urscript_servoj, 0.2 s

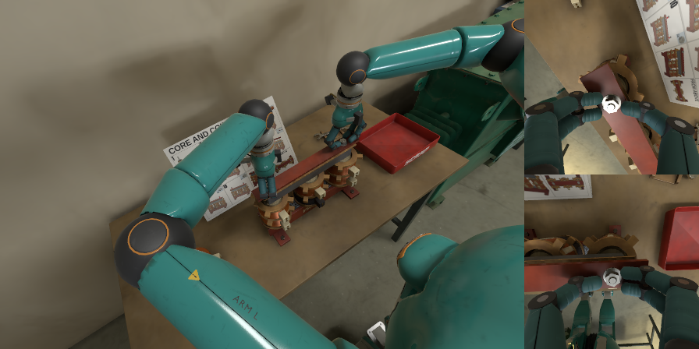R joints 109 56 -80 94 100 -88 151, 511 -138 226, 1 -2 -100, 1 -100 2, 22, tips 0 -20 130, 12 19 131, -12 19 130. L joints 114 54 -87 91 105 -85 -150, 514 124 225, -1 2 -100, 86 -51 -2, 22, tips 0 20 130, 12 -19 131, -12 -19 131. Torso joints 450. Base. Camera 153 271 755, 60 -22 -77, -52 -84 -16
servoj([1.8982, 0.9797, -1.3952, 1.6422, 1.7515, -1.5375, 2.6299]) # right
rq_move(210) # right
set_thumb([0.000, -0.020, 0.130]) # right
set_index([0.012, 0.019, 0.131]) # right
set_middle([-0.012, 0.019, 0.130]) # right
servoj([1.9812, 0.9374, -1.5130, 1.5917, 1.8274, -1.4788, -2.6252]) # left
rq_move(210) # left
set_thumb([0.000, 0.020, 0.130]) # left
set_index([0.012, -0.019, 0.131]) # left
set_middle([-0.012, -0.019, 0.131]) # left
set_torso([0.450])
set_base([0.000, 0.000, 0.0000])

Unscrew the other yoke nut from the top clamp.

servoj([1.8976, 0.9800, -1.3943, 1.6430, 1.7508, -1.5374, 2.6264]) # right
rq_move(220) # right
set_thumb([0.000, -0.016, 0.130]) # right
set_index([0.012, 0.015, 0.131]) # right
set_middle([-0.012, 0.015, 0.130]) # right
servoj([1.9819, 0.9380, -1.5132, 1.5922, 1.8286, -1.4791, -2.6207]) # left
rq_move(221) # left
set_thumb([0.000, 0.016, 0.130]) # left
set_index([0.012, -0.015, 0.131]) # left
set_middle([-0.012, -0.014, 0.131]) # left
